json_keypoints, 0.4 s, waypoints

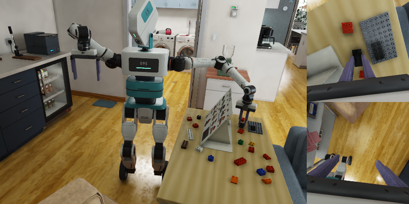R 407 -302 393, 0 0 -100, 0 -100 0, 128. L 180 722 31, 0 0 -100, 45 89 0, 25. Base. Camera 1617 174 812, -91 -6 -41, -8 100 3
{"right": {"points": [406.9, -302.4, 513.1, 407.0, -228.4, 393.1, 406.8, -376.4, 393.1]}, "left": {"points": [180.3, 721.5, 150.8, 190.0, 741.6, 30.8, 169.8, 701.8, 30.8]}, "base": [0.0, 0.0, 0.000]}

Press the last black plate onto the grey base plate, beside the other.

{"right": {"points": [406.6, -302.5, 513.1, 406.8, -228.6, 393.1, 406.6, -376.6, 393.1]}, "left": {"points": [150.6, 786.9, 175.5, 153.7, 796.3, 55.5, 147.2, 777.4, 55.5]}}
